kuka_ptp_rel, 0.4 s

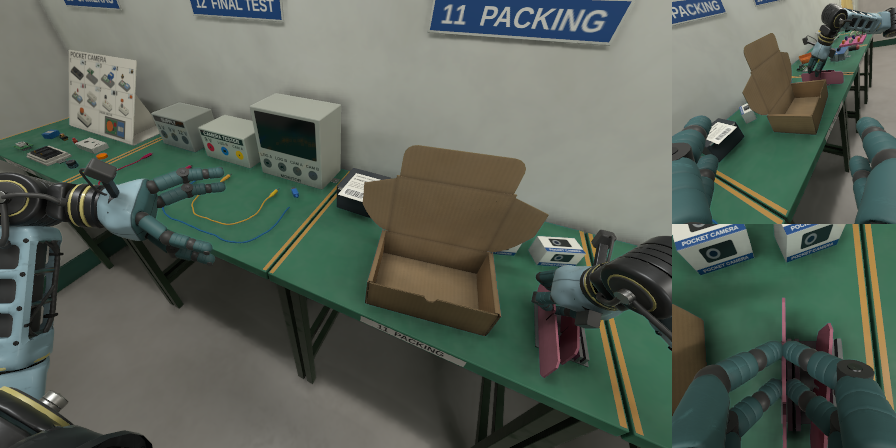R joints 41 52 -37 119 -136 94 -38, 522 -254 72, 49 -7 -87, -14 -99 0, 0, tips 19 -8 130, 19 6 130, -19 8 131, -19 -8 131. L joints -7 38 47 120 -62 91 -152, 380 311 230, 45 -86 -22, -88 -38 -30, 112, tips 19 66 131, 19 -66 131, -19 -66 131, -19 66 131. Torso joints 596. Base. Camera 132 27 503, 70 24 -67, 32 -95 0

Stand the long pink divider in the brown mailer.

R: PTP_REL {A1 7.28, A2 -3.17, A3 2.09, A4 1.23, A5 10.86, A6 2.51, A7 -14.32}
R: SET_thumb({thumb_x 0.0, thumb_y 0.6, thumb_z 0.1})
R: SET_index({index_x 0.0, index_y 0.3, index_z 0.1})
R: SET_middle({middle_x 0.0, middle_y 0.2, middle_z 0.1})
R: SET_ring({ring_x 0.0, ring_y -0.2, ring_z 0.1})
L: PTP_REL {A1 0.08, A2 0.11, A3 0.00, A4 0.00, A5 0.05, A6 -0.03, A7 0.13}
SET_torso({t1 -0.8})
